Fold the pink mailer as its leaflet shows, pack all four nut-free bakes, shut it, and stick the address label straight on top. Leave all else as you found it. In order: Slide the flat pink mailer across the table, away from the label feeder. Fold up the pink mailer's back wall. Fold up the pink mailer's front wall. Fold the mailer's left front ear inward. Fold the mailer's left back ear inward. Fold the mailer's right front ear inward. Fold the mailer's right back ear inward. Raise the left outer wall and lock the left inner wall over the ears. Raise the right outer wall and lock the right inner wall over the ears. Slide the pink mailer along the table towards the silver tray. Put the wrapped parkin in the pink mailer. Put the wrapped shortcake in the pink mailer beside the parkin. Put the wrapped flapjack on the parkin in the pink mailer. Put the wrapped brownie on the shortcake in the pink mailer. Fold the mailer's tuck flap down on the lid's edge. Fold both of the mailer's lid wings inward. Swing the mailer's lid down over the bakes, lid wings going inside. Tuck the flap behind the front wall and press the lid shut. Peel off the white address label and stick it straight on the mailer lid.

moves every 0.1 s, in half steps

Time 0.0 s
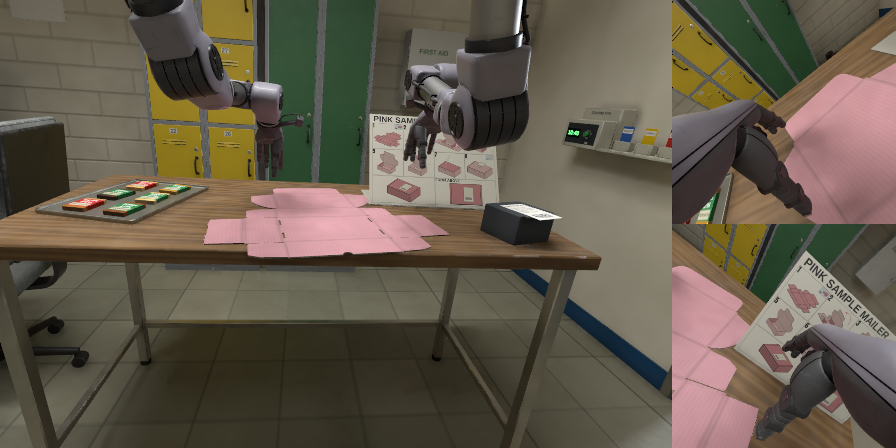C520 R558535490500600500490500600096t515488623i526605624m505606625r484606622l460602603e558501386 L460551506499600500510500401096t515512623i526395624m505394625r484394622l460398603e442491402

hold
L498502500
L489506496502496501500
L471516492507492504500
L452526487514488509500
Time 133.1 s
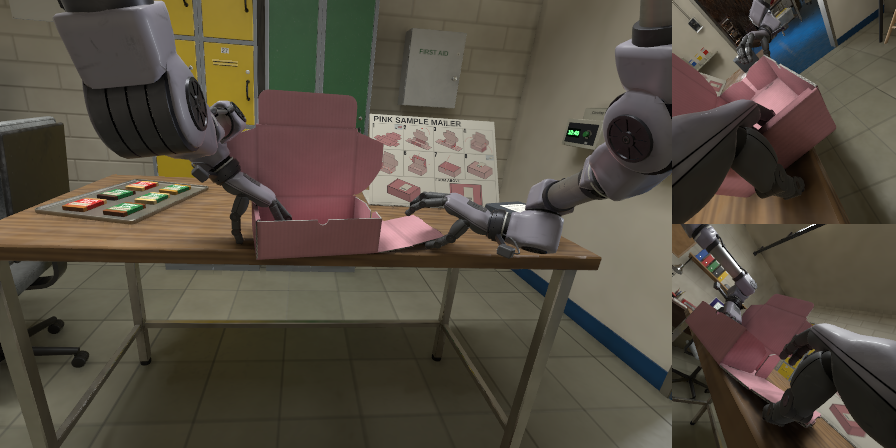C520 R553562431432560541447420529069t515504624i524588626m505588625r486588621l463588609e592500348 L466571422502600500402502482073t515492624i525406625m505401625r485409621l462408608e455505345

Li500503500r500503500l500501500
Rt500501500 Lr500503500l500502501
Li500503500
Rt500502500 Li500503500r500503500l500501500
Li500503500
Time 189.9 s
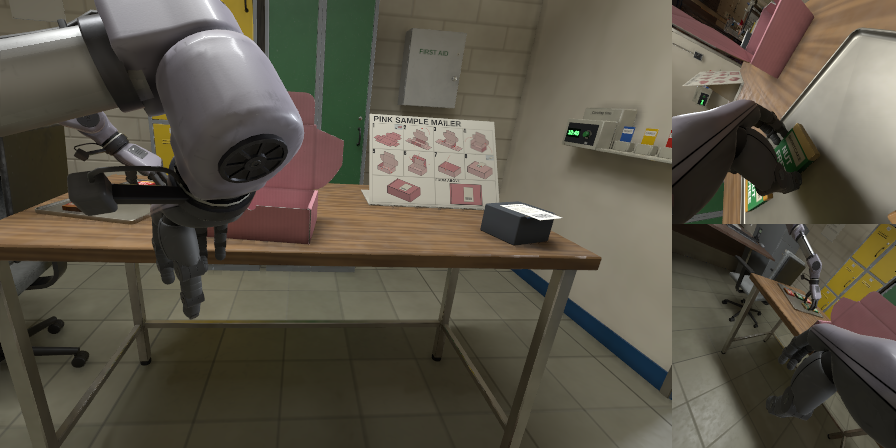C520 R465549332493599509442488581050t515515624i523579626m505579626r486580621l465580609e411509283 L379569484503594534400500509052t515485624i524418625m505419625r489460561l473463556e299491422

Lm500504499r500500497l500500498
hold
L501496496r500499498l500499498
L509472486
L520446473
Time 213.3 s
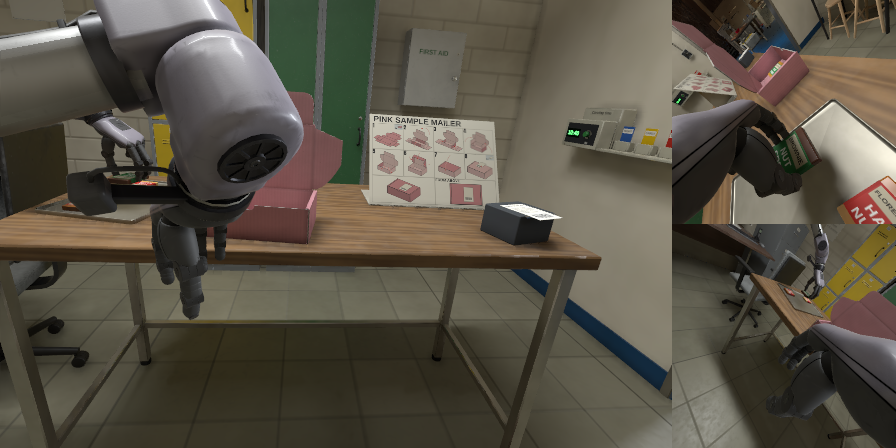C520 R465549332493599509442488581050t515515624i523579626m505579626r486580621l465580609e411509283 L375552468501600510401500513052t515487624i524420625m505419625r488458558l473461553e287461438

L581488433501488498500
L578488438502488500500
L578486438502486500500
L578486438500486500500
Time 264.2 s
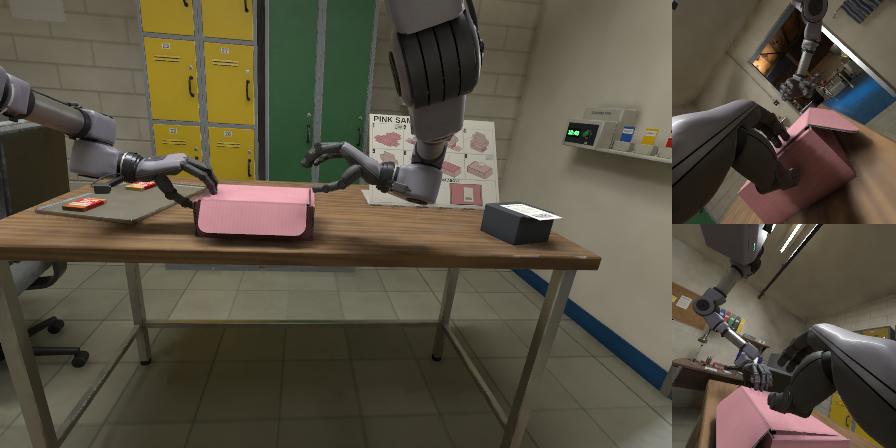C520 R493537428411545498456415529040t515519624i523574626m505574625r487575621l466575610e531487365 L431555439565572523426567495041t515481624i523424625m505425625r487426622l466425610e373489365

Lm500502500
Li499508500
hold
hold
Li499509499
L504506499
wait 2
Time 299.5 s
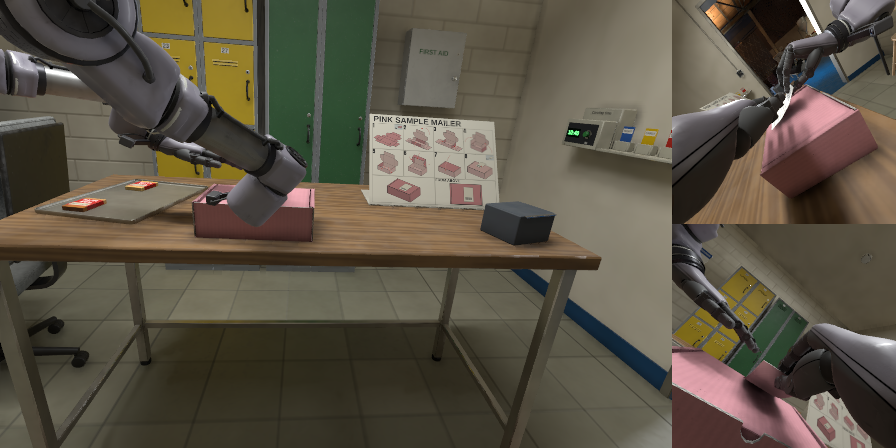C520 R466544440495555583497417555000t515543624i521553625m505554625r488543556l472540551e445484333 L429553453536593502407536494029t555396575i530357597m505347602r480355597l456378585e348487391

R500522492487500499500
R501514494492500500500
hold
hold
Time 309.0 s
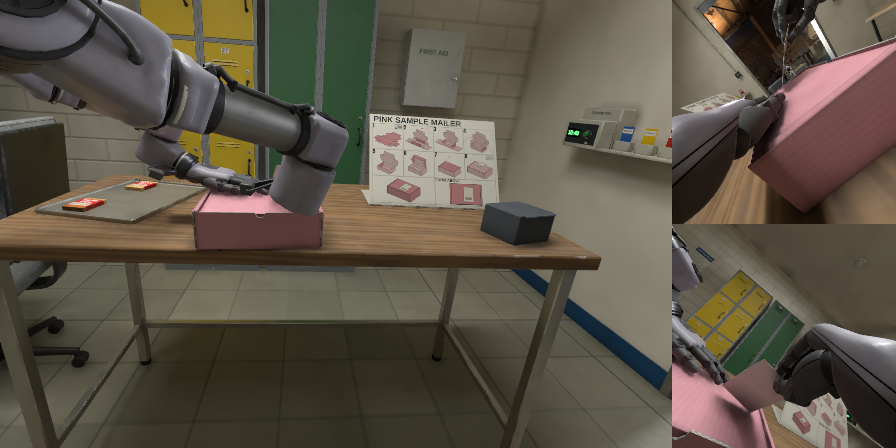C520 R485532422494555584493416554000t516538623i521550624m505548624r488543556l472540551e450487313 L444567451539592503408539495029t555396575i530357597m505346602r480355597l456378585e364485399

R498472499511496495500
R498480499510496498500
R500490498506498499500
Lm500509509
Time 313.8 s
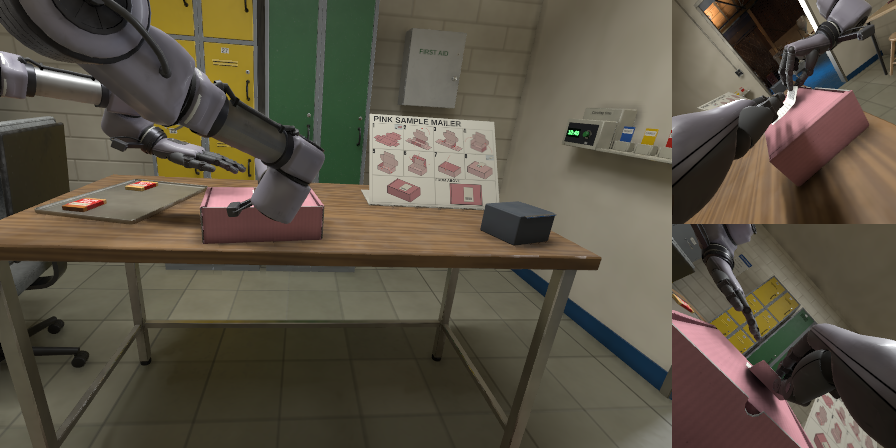C520 R470546435497560580471423557000t516538623i521550624m505548624r488543556l472540551e449484331 L426555450535594502406535494030t555396575i530357597m505346602r480355597l456378585e346488388

hold
hold
hold
hold
L531510499
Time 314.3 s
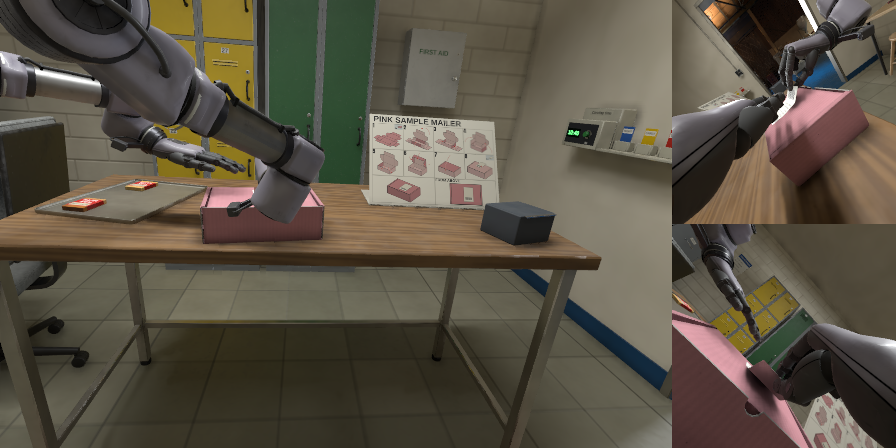C520 R470546435497560580471423556000t516538623i521550624m505548624r488543556l472540551e449484331 L426555450535594502406535494030t555396575i530357597m505346602r480355597l456378585e346488388

L561520496501500498500
L579522494
L568524494
L553524498
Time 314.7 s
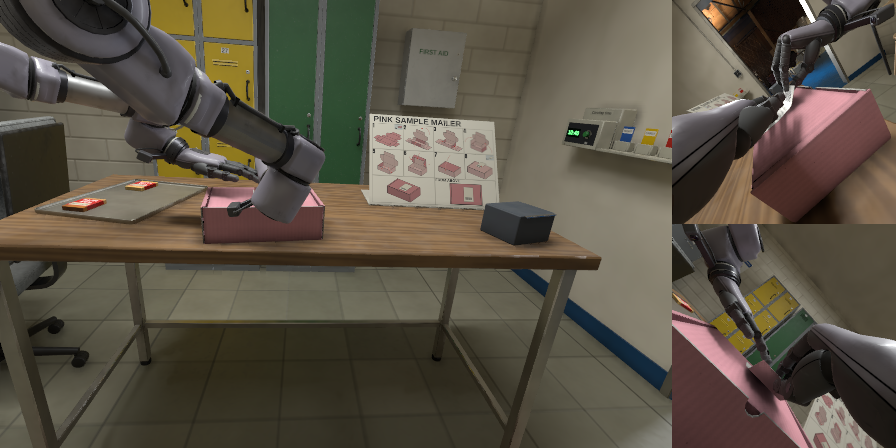C520 R471546435497560580471423557000t516538623i521550624m505548624r488543556l472540551e449484331 L441560449536593502407536494030t555396575i530357597m505346602r480355597l456378585e358487390

L539524499
L522524499
L506526499
L500526500
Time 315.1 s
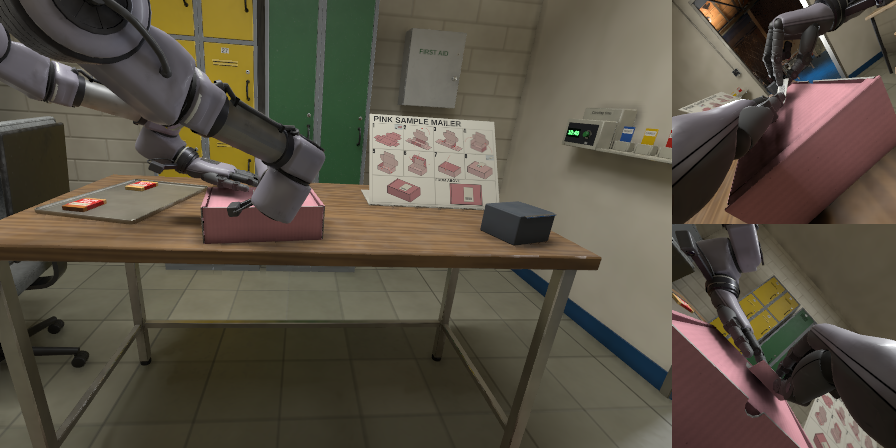C520 R471546436497560580471423556000t516538623i521550624m505548624r488543556l472540551e449484331 L445565448536593502407536494030t555396575i530357597m505346602r480355597l456378585e364486394

L500526500
hold
L498508500m500500499
L498506499
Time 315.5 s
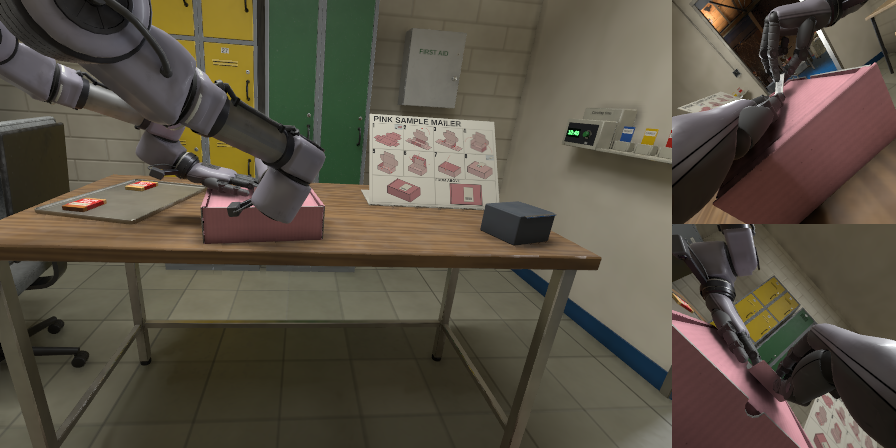C520 R471546436497560580471423556000t516538623i521550624m505548624r488543556l472540551e449484331 L445567449537593503407537494031t555396575i531355594m505345600r480354596l456378585e365485396

R500500500 Lm500502502
hold
L498510499i500502503
L498514499i500503504m500502503
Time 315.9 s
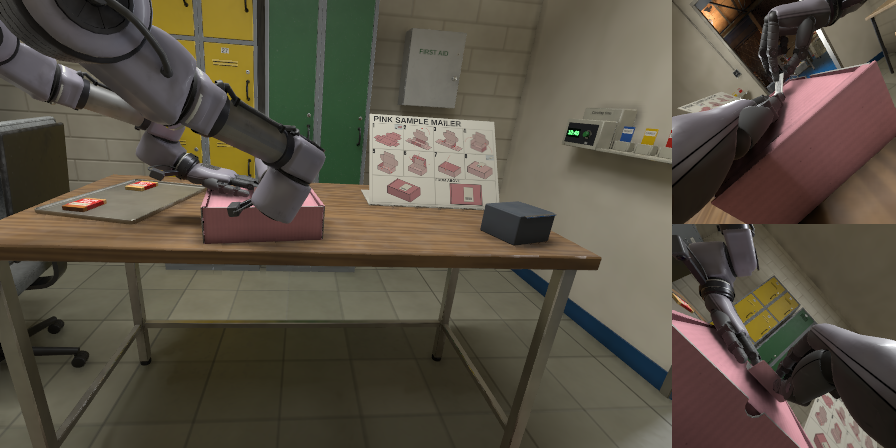C520 R471546436497560580471423556000t516538623i521550624m505548624r488543556l472540551e449484332 L445568449537593503407537495032t555396575i531354593m505345600r480353595l456378585e365485397

L498514499r500502502
Li499505506m500504504l500501501
Li499506507m500504504
Li499506508m500504505r500504504
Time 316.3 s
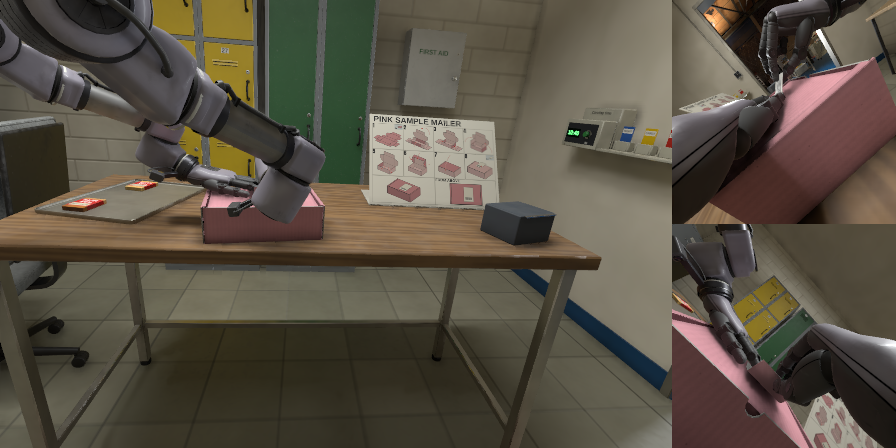C520 R471546436497560580471423556000t516538624i521550624m505548624r488543556l472540551e449484332 L446568449539592503408539495031t555396575i531354594m505345600r480354595l456378585e365485397

Li499507508
Li499506507m500504505r501504504
Rt501508497i500494498m500497498 L497512497i499505506m500504505l500500501
Rt500503499i500498499m500499499 L495516497i499506507r501504504
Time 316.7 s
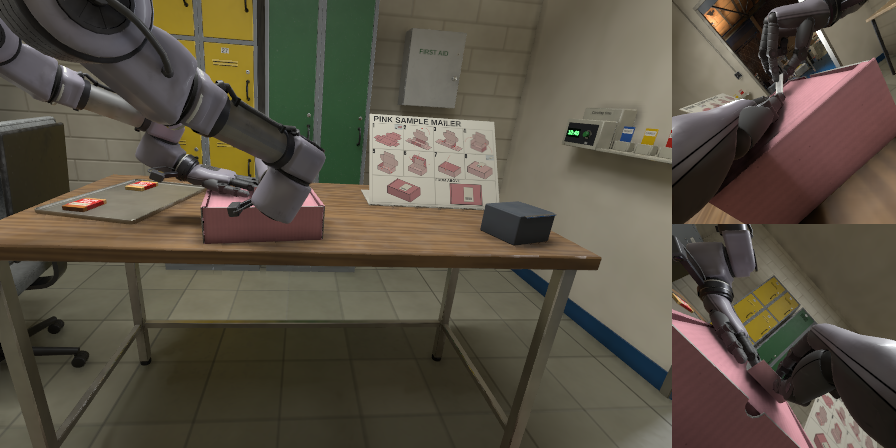C520 R471546436497560580471423556000t516538624i521550624m505548624r488543556l472540551e449484332 L446568449539592503408539495031t555396575i531355595m505345600r480355596l456378585e365485397

Rt500499500i500501500m500501500 L495518497m500504505
Li499506507m500506506
Ri500501500m500501500
Rt499500500i500502500m500502500 L495518497i499507507r501504505l500501500
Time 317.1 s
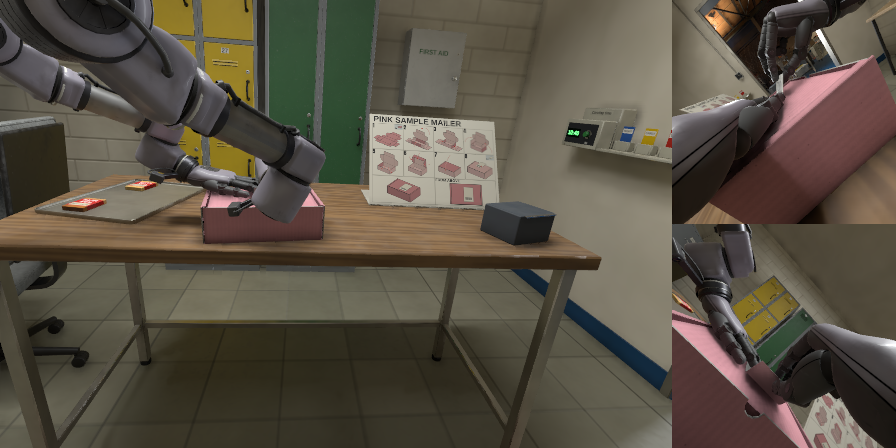C520 R471546436497560580471423556000t516535624i521551624m505549624r488543556l472540551e449484332 L446568449540592503408540495031t555396575i531355595m505345600r480355596l456378585e365485398

Rt499498499i500504500m500504500 L495518497i499507508r501504506
Rt499493500i501510501m500509501r500499503l500499502 Li499508509m500506507
Rt499491500i501510501m500512501r500498506l500499504 L495518497i499509509l500501501
Rt499491500i501508501r500497507l500499504 Lm500507508
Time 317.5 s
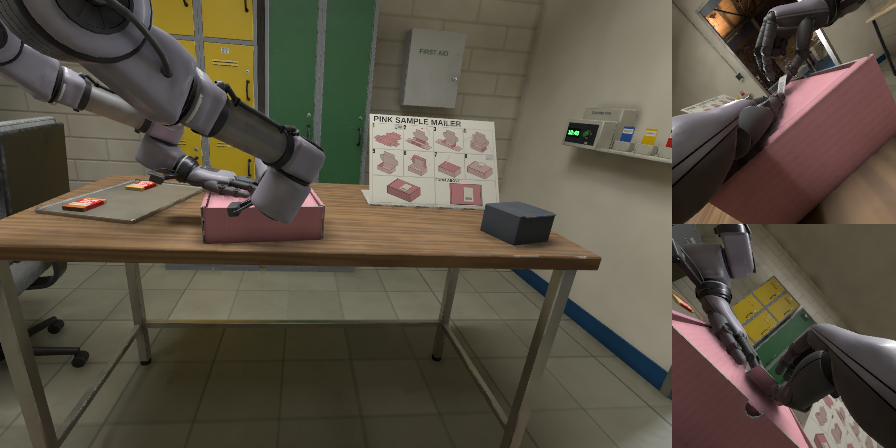C520 R470546436497560580471423556017t516528624i522560625m505560625r488541560l473539554e449484332 L446568449540591503409540495031t555396575i530356596m505345600r480354596l456378585e365485398

Rt498493500r500499506l500499505 Li499509509l500500501
Ri500502500m500502500r500500504l500499504 L493520498i499509509
Rr500500503l500499504 Lm500507508l500501501
Rt497499500 Li499509510m500508508l500500501
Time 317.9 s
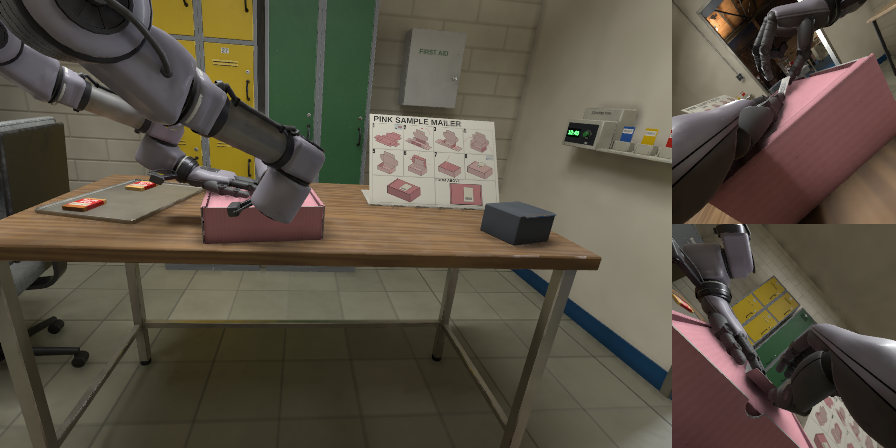C520 R471546436497560580471423556025t516524624i522563625m505563625r489540565l473538559e449484332 L446568449541591504409541495030t555396575i530356596m505345601r480354596l456378585e365485399

Rt497500500
Rt497501500 Li499510510m500508508
Rt497501500 Ll500500499
Rt497501500 Lm500508509l500501501
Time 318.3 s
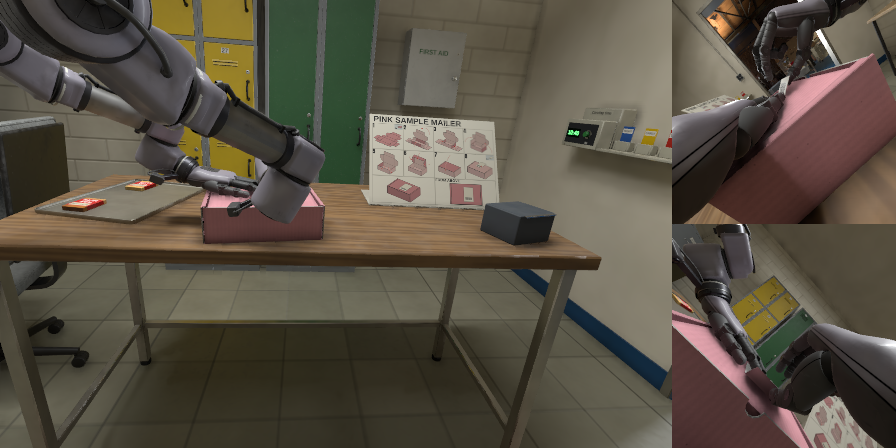C520 R471546436497560580471423556023t515525624i522563625m505563625r489540566l473538560e449484331 L446568449541591503409541495030t555396575i530356596m505346601r480354597l456378585e365485399

Rt497501500 Li499510510l500500499
R501498496t498501500 Ll500500501
R502498491 Lm500509509
R504498489t498501500 Lr501505505
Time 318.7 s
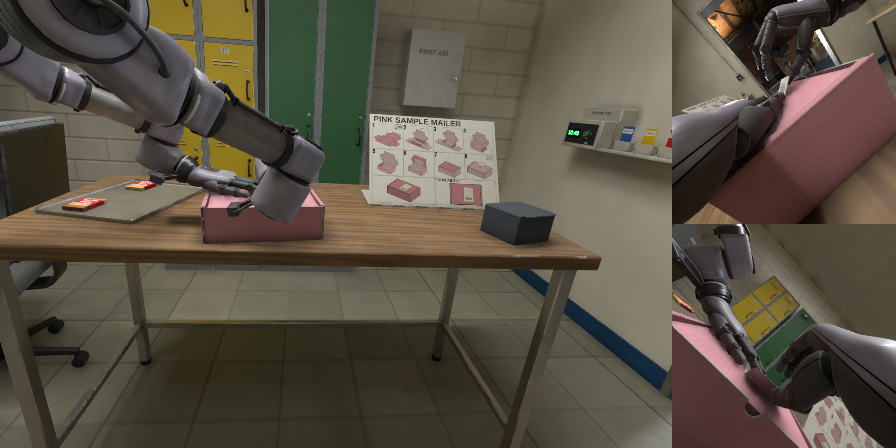C520 R471546435497560580471423556023t514525625i522563625m505563625r489540566l473538560e448484331 L446568449541591503409541495030t555396575i530357596m505346601r480354597l456377585e365485399

R505498486t499502500
R503500487t501502500 L493520496m500509509r501505505
R500500490t502502500 Li499510510r501506506
R502498489t502502500
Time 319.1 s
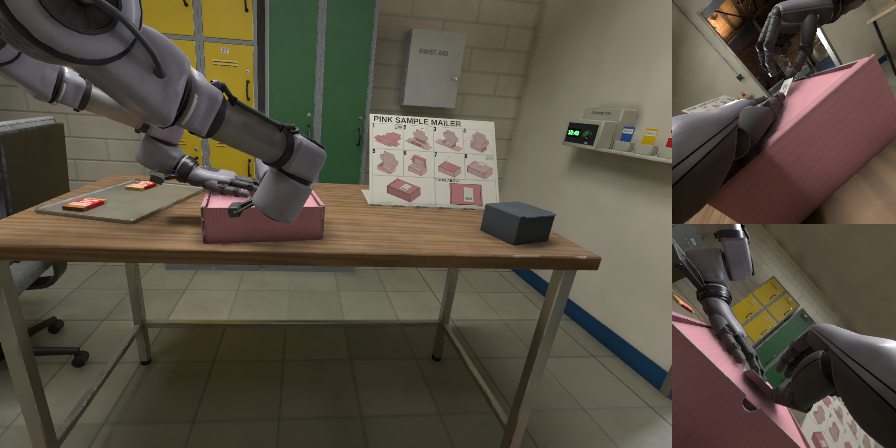C520 R472545433497560580471423556021t514528624i522563625m505563625r489540566l473538560e448485329 L446568449541591504409541495029t555396575i530357597m505347602r480355597l456378586e365485398

R501500487t501503500
R502500489
R500500490 Lm500508509
Li499509509
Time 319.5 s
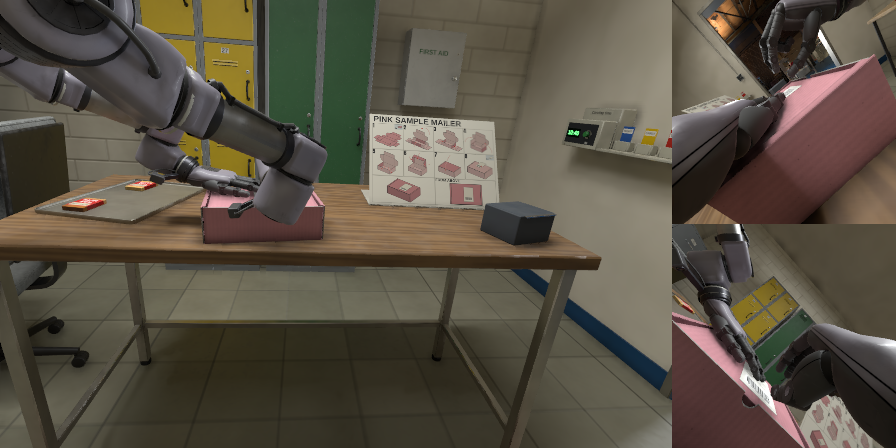C520 R472545431497560580471423556018t515530624i522563625m505563625r489540566l473538560e448485327 L446568449541591503409541495029t555396575i530357597m505347602r480356598l456378586e365485398

Lr501506506
Lm500508508
Lm500507508
hold
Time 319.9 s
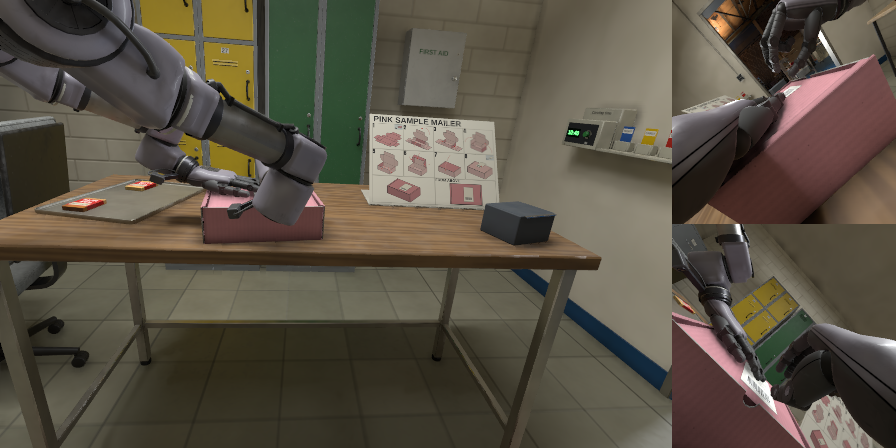C520 R472545431497560580471423556018t515530624i522563625m505563625r489540566l473538560e448485326 L446568449541591503409541495030t555396575i530357597m505346602r480356597l456378586e365485398

Lm500507507r501506507
Li499509509m500511511
R497500497 Lm500511510
Lm500508507r501506506
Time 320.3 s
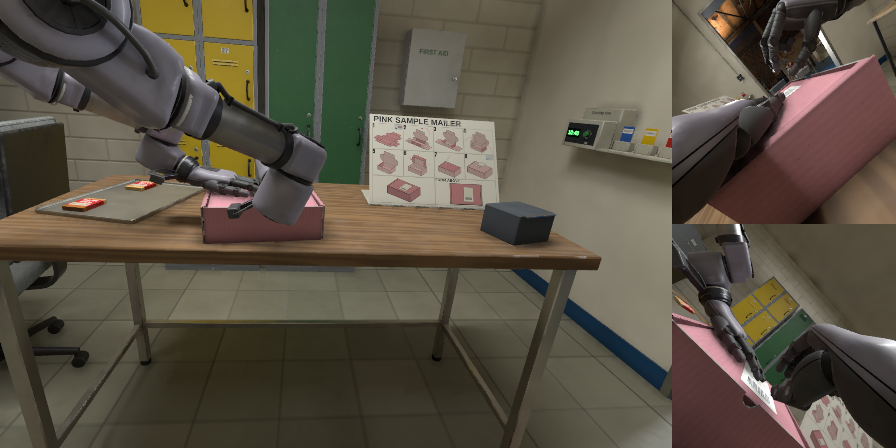C520 R472545431497560580471423556018t515530624i522563625m505563625r489540566l473538560e447486326 L446568449541591504409541495029t555396575i530357598m505347603r480356598l456378586e365485398

Lm500507506
Li499508508m500507507
Lm500508508
R505498495t500497500i500504500m500504500 L491514496m500507508
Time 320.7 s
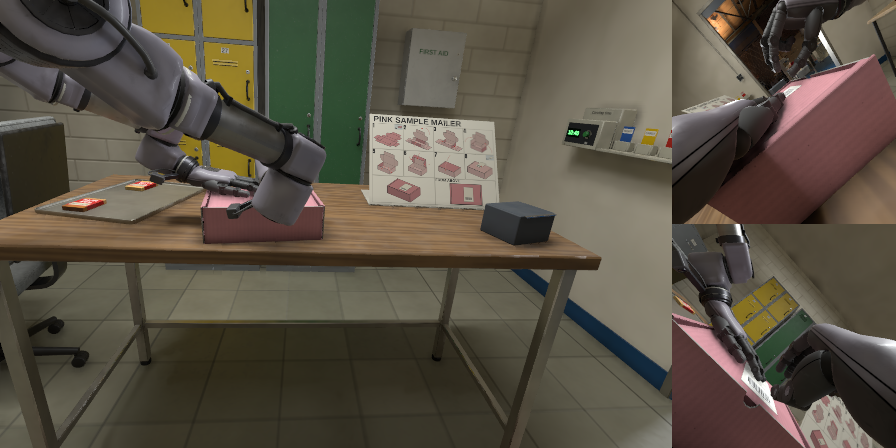C520 R472545431497560580471423556018t515530624i522563625m505563625r489540566l473538560e447486326 L446568449541591503409541495029t555396575i530357597m505347602r480356598l456378586e365485398

R520490487t500493500i501507500m500507500 L488500495m500508509
R534484480t500490500i501510500m500510500 L488486493497500513500m500508508
R540482478t500492500i501508500m500508500 L487478491496500511500i499506506m500506506
R542480480 L492476485i499504504m500505504
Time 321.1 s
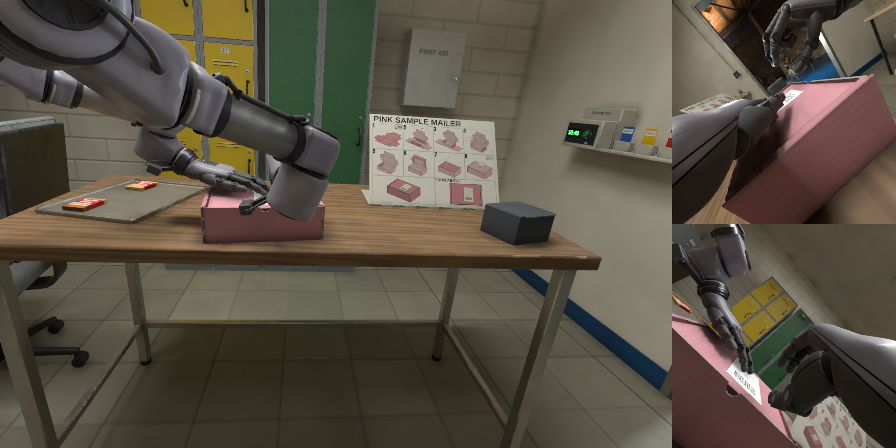C520 R479542427497560580471423557038t515521624i523574625m505574625r489540566l473538560e450486323 L444564448537593502407537495023t555396575i529364605m505353609r481361603l456378586e363486394

R547478483 L499480480498500507500i500499499m500503503r500497497
R552476484 L506486474i501494494m500495495r499495495
R556474485 L509496467i501493493m500493493r499495495
R556472487 L510500465i501495494m500493493
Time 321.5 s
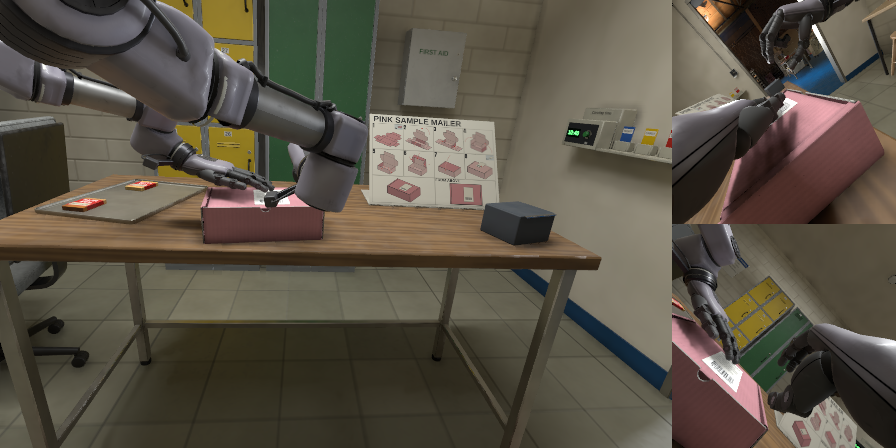C520 R490536424497560580471423557040t515520624i523574625m505574625r489540566l473538560e456485319 L445562442535594501406535495027t555396575i530359599m505349604r480356598l456378586e363487387

R558472486 L509502461
R547478489 L509502469
R525488494 Li500499499
R506498499
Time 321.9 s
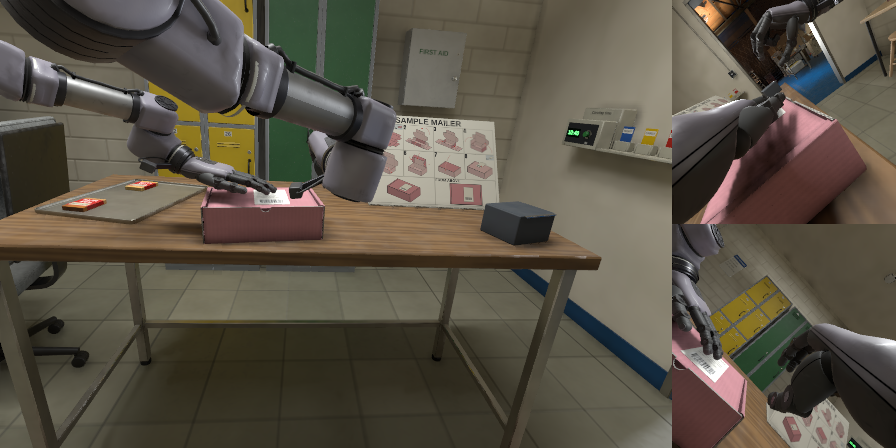C520 R498532422497560580471423556040t515520624i523575625m505574625r489540566l473538560e462483318 L447562437535594501406535495029t555396575i530357597m505347602r480356598l456378586e364487382

hold
hold
hold
L502508500
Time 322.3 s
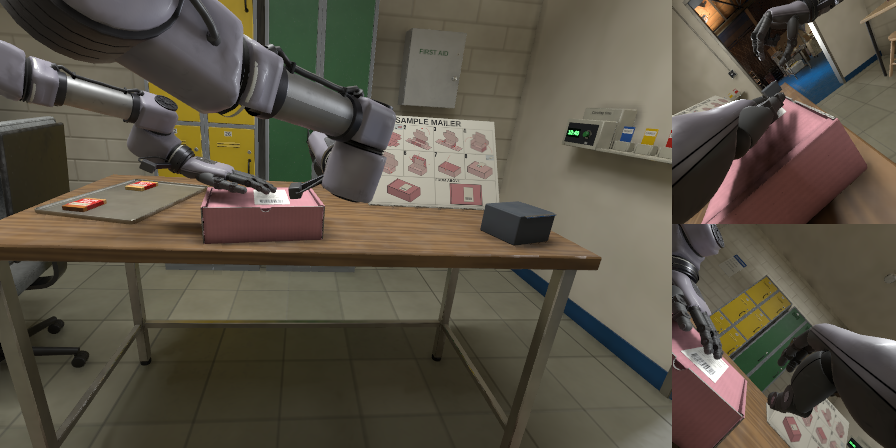C520 R497533422497560580471423556040t515520624i523575625m505574625r489540566l473538560e462483318 L447562437535594501406535495029t555396575i530357597m505347602r480356598l456378586e364487382

L502518501
L505522503501500498500
L505522503
L505522503
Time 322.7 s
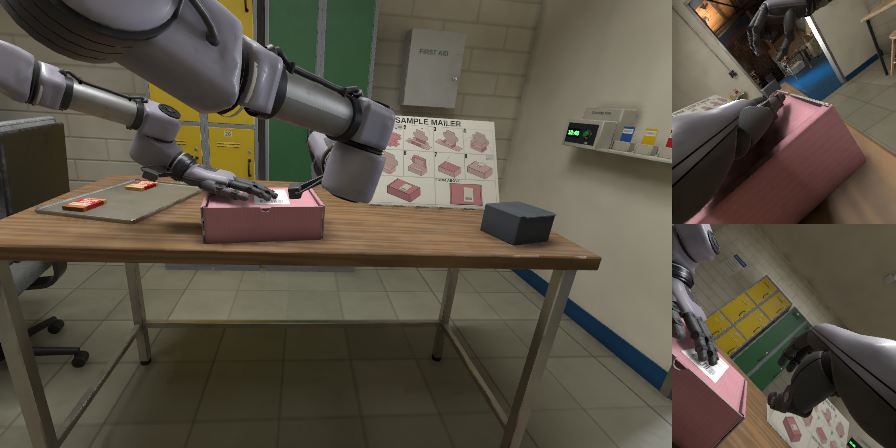C520 R497533422497560580471423556040t515520624i523575625m505574625r489540566l473538560e462483318 L448567437536593502407536495030t555396575i530357597m505346602r480356598l456378586e365486385

L504520501
L502514501500498500500
L500510500i500501501l500502502
Li500501502m500503503l500502502
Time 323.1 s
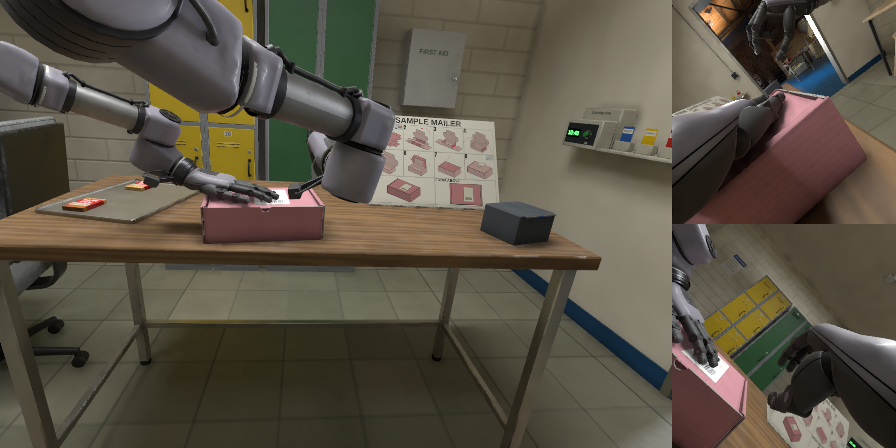C520 R497533422497560580471423556040t515520624i523575625m505574625r489540566l473538560e462483318 L448568438538593503408538494031t555396575i530356595m505345600r480354596l456378585e366486387

L500506500499500504500r500503503l500502501
Li500502503m500503504l500500499
L498510499m500503504r500503503
L498512499m500504504r500503503l500501500
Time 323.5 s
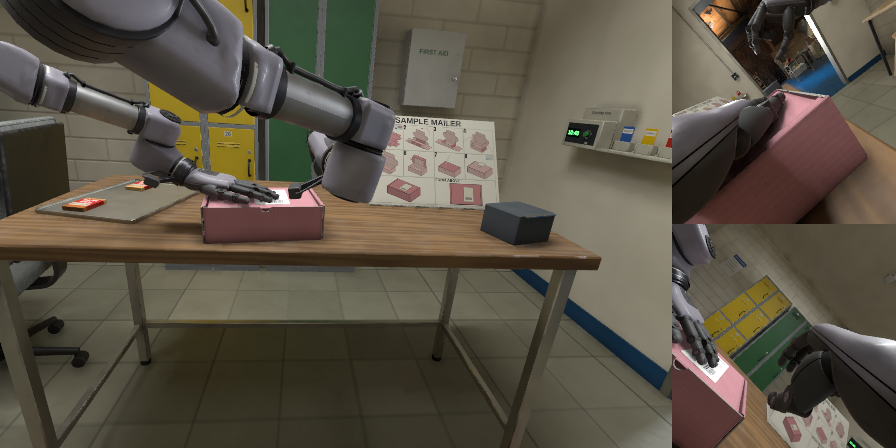C520 R497533422497560580471423556040t515520624i523575625m505574625r489540566l473538560e462483318 L448568438538592503408538495031t555396575i530355596m505345600r480354595l456378584e366486387

R500500500 L498512499l500501501
L498512499m500505505
L498514499m500504505r500502503
Li500503503
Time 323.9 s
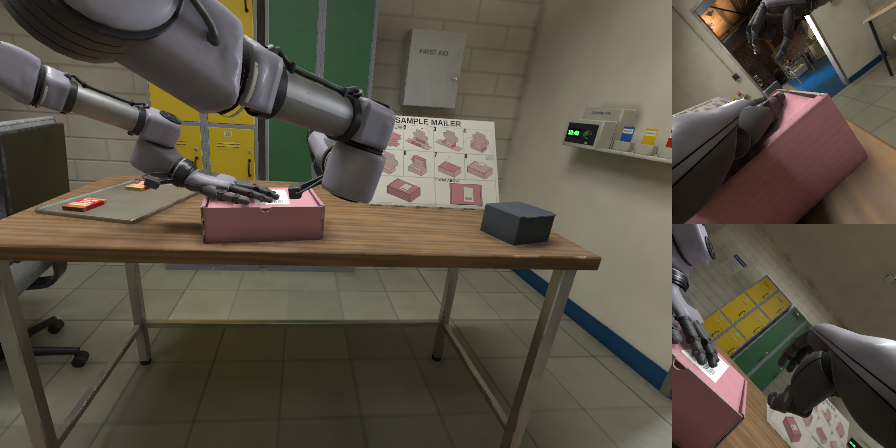C520 R497533422497560580471423556040t515520624i523575625m505574625r489540566l473538560e462483318 L449569438539592503408539495031t555396575i531355595m505345599r480353595l456378584e366486387

Lr500503505
Lm500505507r501505506
Lm500506507r501505506
Li499504504
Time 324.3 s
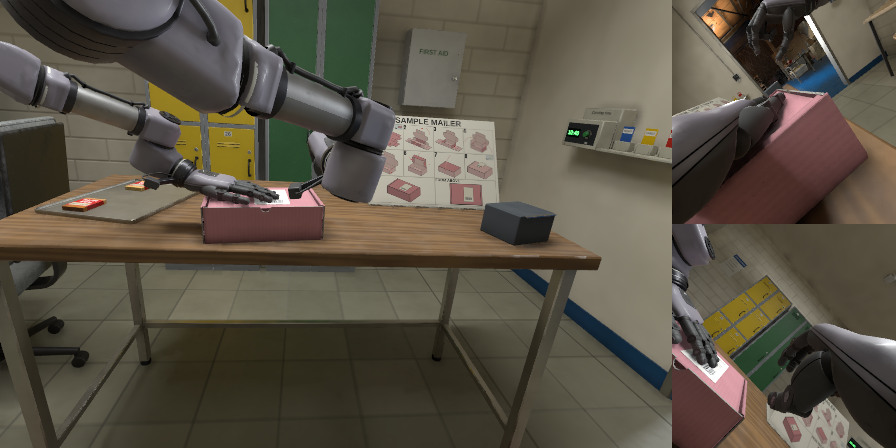C520 R497533422497560580471423556040t515520624i523575625m505574625r489540566l473538560e462483318 L449569438539592504408539495031t555396575i530356595m505345600r480354596l456378585e366486388

Rt500498500i500501500m500501500 L496510499m500507507r501505506
R505496497t500495500i500504500m500504500 L494496499m500506507l500501502
R513494493t500492500i501508500m500508500 L491482498496500509500i499504504m500506507
R516492490t500490500i501510500m500510500 L487468497i499504504m500506506r501505505l500499500
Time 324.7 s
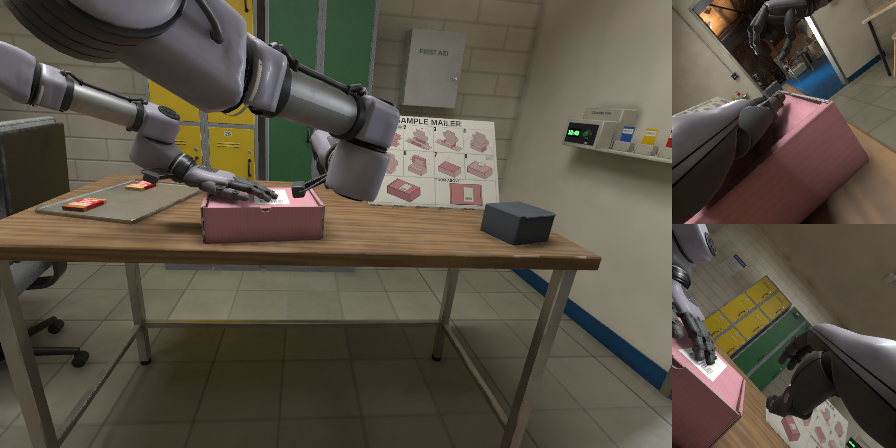C520 R499532421497560580471423556051t515514624i524580625m505580625r489540566l473538560e462483317 L448566438537593503407537495027t555396575i530360599m505350606r480358601l456379586e365486386

R518490488t500489500i501511500m500511500 L481462496i500499500m500504504r501504504
R518488488 L466456496499500502500m500498497r500498497
R518488490 L447456494i500497497m500495495r500495495l500499499
R518488490 L424456493m500495495l500499498
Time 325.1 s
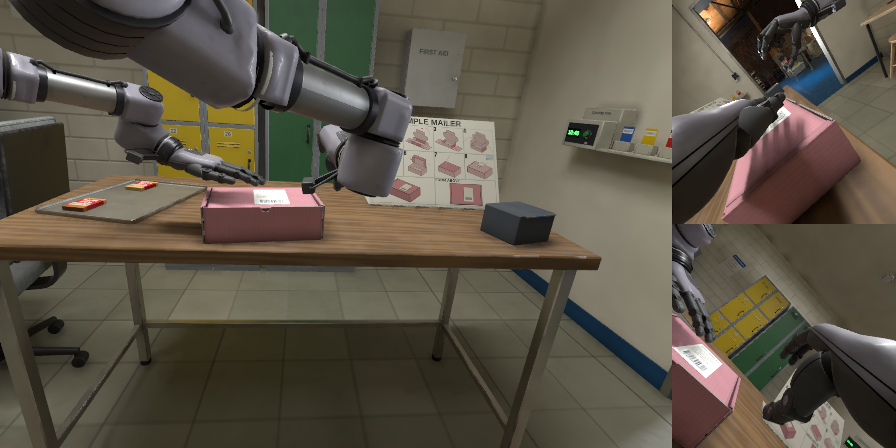C520 R503529419497560580471423556069t515505624i524589625m505589625r489540566l473538560e465482315 L439557437536593502407536494028t555396575i530358598m505348604r480356599l456377585e358487378

R522488489 L410456493
R523486486 L403454490r500500499
R521486487 L401454491l500499499
R521486487 L401452491
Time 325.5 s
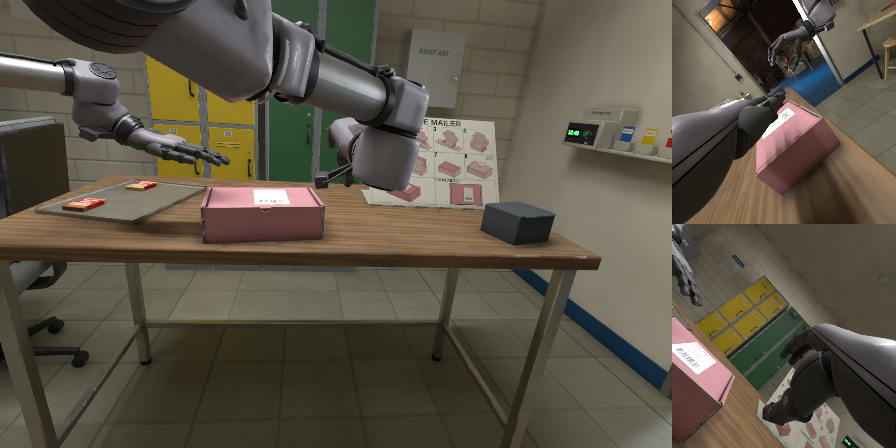C520 R507527416497560580471423557070t515505624i524589625m505589625r489540566l473538560e468481313 L420547435535593502407535494029t555396575i530357597m505347602r480356598l456378586e339487372

R518488490 L410456493
R513492495 L441472495l500499498
R505498497
L500500500
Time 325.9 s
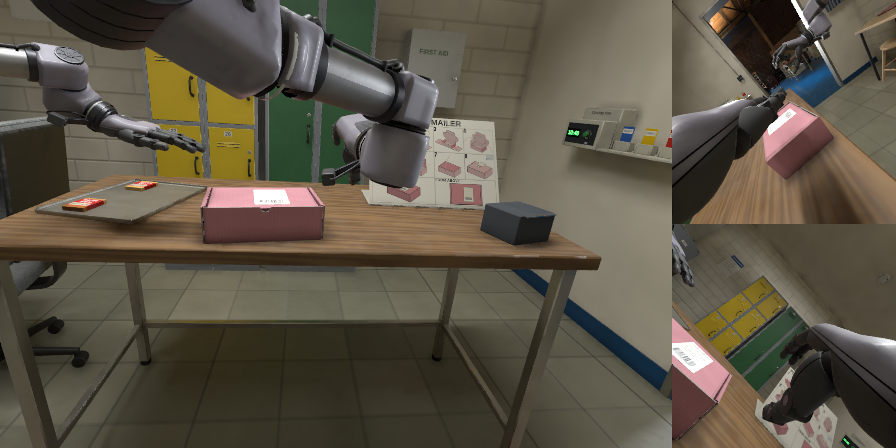C520 R510525415497560580471423556070t515505624i524589625m505589625r489540566l473538560e469481312 L410542434536593502407536494029t555396575i530357597m505347602r480355597l456379586e325484371

Ll500499499
hold
hold
R500500502 Ll500498498
hold
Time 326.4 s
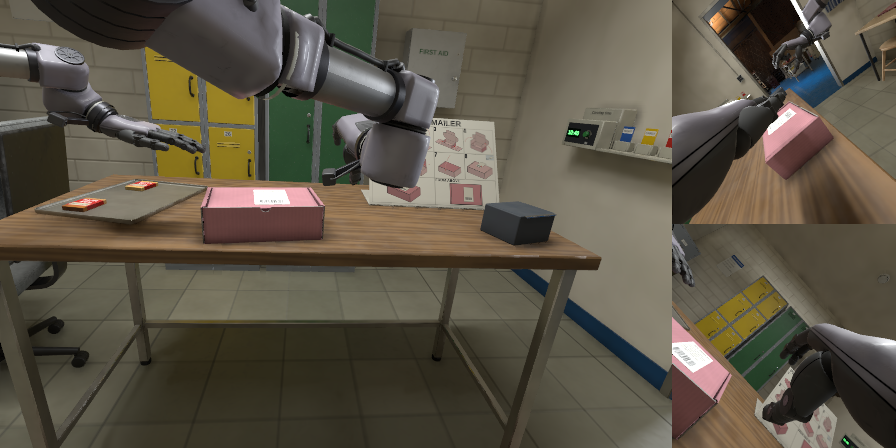C520 R510525415497560580471423556070t515505624i524589625m505589625r489540566l473538560e469481312 L410542434536593502407536494029t555396575i530357597m505347602r480355597l456377585e325484371

hold
hold
R502500500
hold
hold
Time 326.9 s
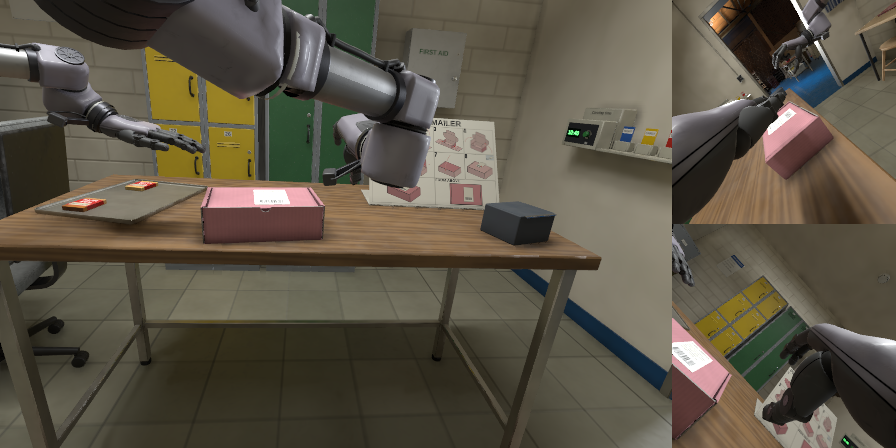C520 R510525415497560580471423556070t515505624i524589625m505589625r489540566l473538560e469481312 L410542434536593502407536495029t555396575i530357597m505347602r480355597l456377585e325484371

hold
hold
hold
hold
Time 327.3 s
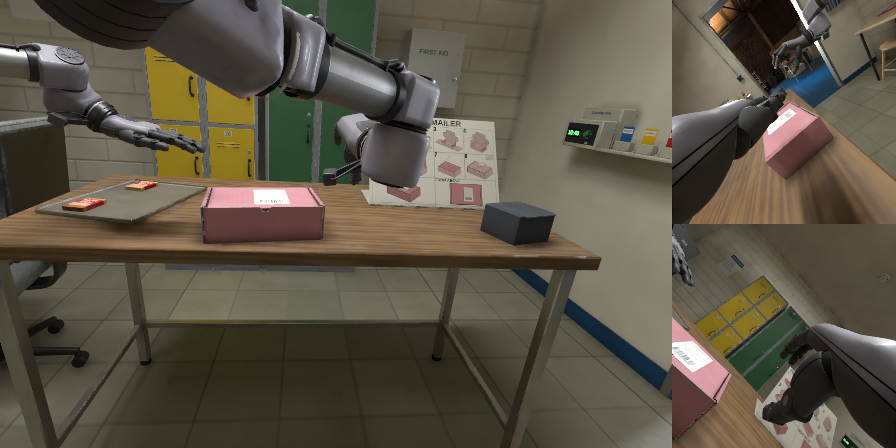C520 R510525415497560580471423556070t515505624i524589625m505589625r489540566l473538560e469481312 L410542434536593502407536495029t555396575i530357597m505347602r480355597l456377585e325484371

hold
hold
hold
hold
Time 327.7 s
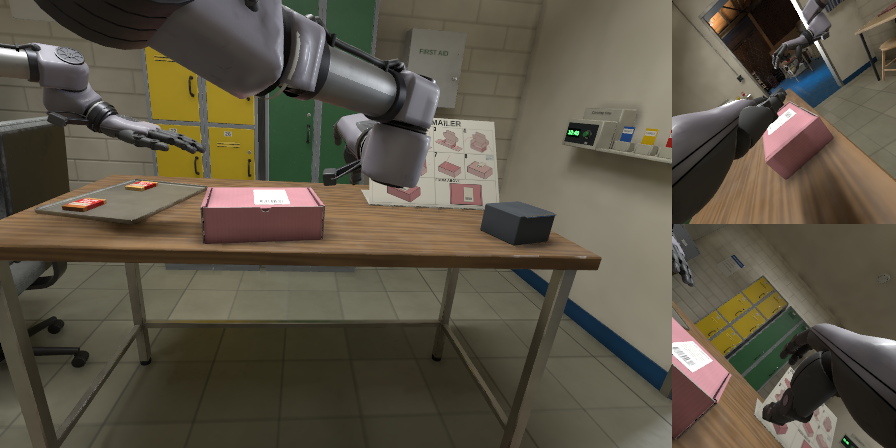C520 R510525415497560580471423556070t515505624i524589625m505589625r489540566l473538560e469481312 L410542434536593502407536495029t555396575i530357597m505347602r480355597l456377585e325484371

done
